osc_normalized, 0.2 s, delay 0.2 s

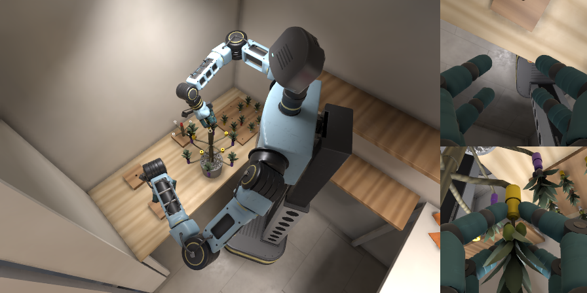R 361 -128 324, -38 -19 -91, 45 -89 0, 6, tips 18 -11 130, 19 11 130, -19 5 128, -19 -5 128. L 431 245 244, 0 0 -100, 0 -100 0, 39, tips 19 28 131, 19 -28 131, -19 -28 131, -19 28 131. Base. Camera 101 551 1201, 17 -53 -83, -95 -31 1

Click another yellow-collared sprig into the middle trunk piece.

[0.000, 0.000, 0.000, 0.000, 0.000, 0.000, 0.67, 0.000, -0.034, 0.002, 0.000, 0.035, 0.000, 0.000, 0.044, 0.006, 0.000, -0.041, 0.006, 0.000, 0.000, 0.000, 0.000, 0.000, 0.000, 0.30, 0.000, 0.000, 0.000, 0.000, 0.000, 0.000, 0.000, 0.000, 0.000, 0.000, 0.000, 0.000, 0.000, 0.000, 0.000]
